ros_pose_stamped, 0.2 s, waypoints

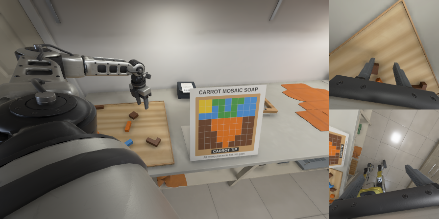R 365 -254 394, 0 0 -100, 0 -100 0, 110. L 336 522 77, 2 -1 -100, 15 -99 1, 50. Base. Head 49 42. Camera 93 63 497, 49 56 -67, 75 -66 0
right_pose: {position: {x: 0.3651, y: -0.2539, z: 0.3936}, orientation: {x: 1.000, y: 0.000, z: 0.000, w: 0.001}}
right_gripper: {position: 0.1100}
left_pose: {position: {x: 0.3363, y: 0.5223, z: 0.0773}, orientation: {x: 0.997, y: 0.077, z: 0.008, w: 0.006}}
left_gripper: {position: 0.0500}
base: {forward: 0.0000, left: 0.0000, turn_left: 0.000}
head: {pan: 0.851, tilt: 0.734}

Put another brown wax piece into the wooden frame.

right_pose: {position: {x: 0.3666, y: -0.2542, z: 0.3929}, orientation: {x: 1.000, y: 0.000, z: 0.000, w: 0.000}}
left_pose: {position: {x: 0.3386, y: 0.5218, z: 0.0773}, orientation: {x: 0.997, y: 0.077, z: 0.007, w: 0.005}}
base: {forward: -0.0201, left: -0.0008, turn_left: 0.053}
head: {pan: 0.849, tilt: 0.734}
